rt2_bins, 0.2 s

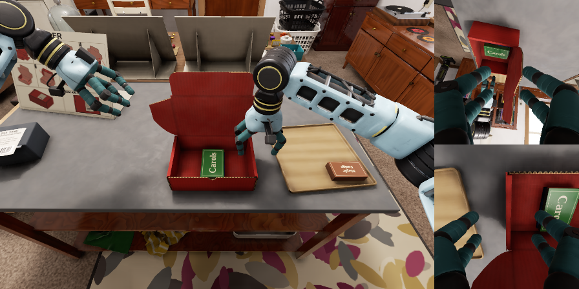R 484 -106 903, 0 0 -100, -1 100 0, 72, tips 18 -44 131, 19 45 131, -19 44 131, -19 -45 131. L 536 238 1014, 0 -65 -76, 98 13 -11, 40, tips 19 28 131, 19 -28 131, -19 -28 131, -19 28 131. Base. Head 0 49. Camera 133 3 1310, 66 0 -75, 0 -100 0

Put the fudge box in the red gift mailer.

0 127 88 128 128 128 126 118 128 132 128 128 121 128 128 122 128 128 135 128 128 127 128 128 128 128 164 128 128 128 128 128 128 128 128 128 128 128 128 128 128 128 128 128
